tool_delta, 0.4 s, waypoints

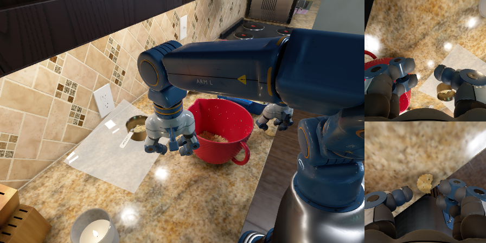R 354 540 595, 1 100 1, 97 -1 23, 37, tips 0 -30 108, 15 29 109, -15 29 109. L -20 383 342, 5 100 1, -98 5 -19, 26, tips 0 25 108, 15 -24 110, -15 -23 109. Camera 1491, 1 66 75, 100 -1 0

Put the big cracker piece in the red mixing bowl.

R499499522500500501496t500503499i500498499m500498499 L500500500500500500501t500500500i500500500m500500500
